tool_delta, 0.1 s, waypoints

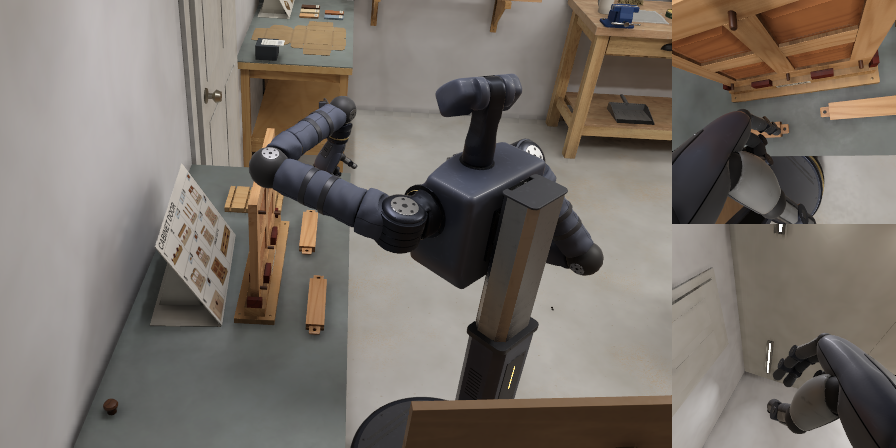R 407 1011 1823, -46 -4 89, 2 -100 -4, 22, tips 15 28 124, 24 65 125, 6 65 125, -10 40 66, -22 39 60. L 49 963 1635, 43 86 26, 77 -50 40, 72, tips 15 12 123, 15 -105 124, 6 -44 74, -10 -40 66, -21 -39 59. Base. Camera 1268, 3 56 82, 100 -5 0

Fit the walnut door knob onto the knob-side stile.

R530519516505510503519t500490500i500510500m500510500r500500500l500500500 L478470485492499503475t500483502i500518502m500500499r500499499l501500499 B500500500
